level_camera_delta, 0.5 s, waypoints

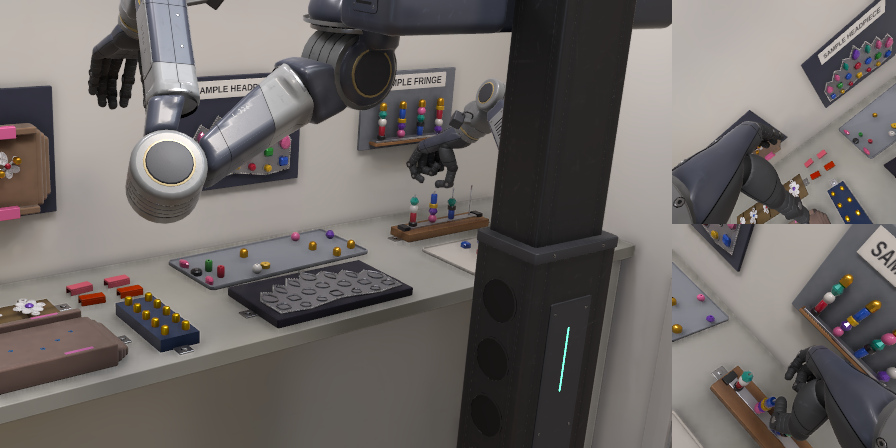R 223 518 1864, -6 100 0, -79 -5 61, 15, tips 17 26 107, 17 68 108, 6 43 74, -10 40 66, -22 40 59. L -284 285 1377, 0 100 0, 57 0 -82, 96, tips 15 12 123, 21 -106 124, 4 -106 125, -13 -107 122, -28 -104 102. Base. Camera 1434, 2 31 95, 100 -6 0

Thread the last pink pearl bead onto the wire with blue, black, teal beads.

R368508442495570508501t500500500i500500500m500500500r500500499l501499501 L499500499 B500500500
